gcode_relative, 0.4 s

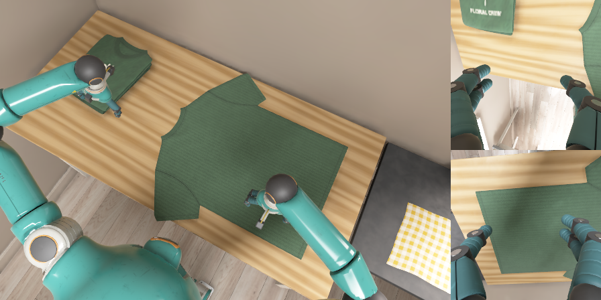R 412 -191 1041, 0 0 -100, 0 100 0, 103, tips 0 -60 146, 12 60 147, -12 60 147. L 442 430 1103, 1 31 -95, 1 -95 -31, 104, tips 0 61 145, 12 -59 147, -12 -59 147. Base. Camera 184 -170 1958, 34 19 -92, 49 -87 0

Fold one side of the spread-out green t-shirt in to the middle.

T1 G91 G1 X-5.1 Y-30.9 Z-34.2 A0.0 B0.0 C0.0 S89.9
T1 M100 (thumb) 0.0 9.9 0.1
T1 M100 (index) 0.0 -4.5 -0.1
T1 M100 (middle) 0.0 -4.5 -0.1
T2 G91 G1 X-33.1 Y-63.8 Z-48.6 A-4.1 B0.1 C-0.1 S88.2
T2 M100 (thumb) 0.0 -8.7 0.1
T2 M100 (index) 0.0 5.5 -0.1
T2 M100 (middle) 0.0 5.5 -0.1
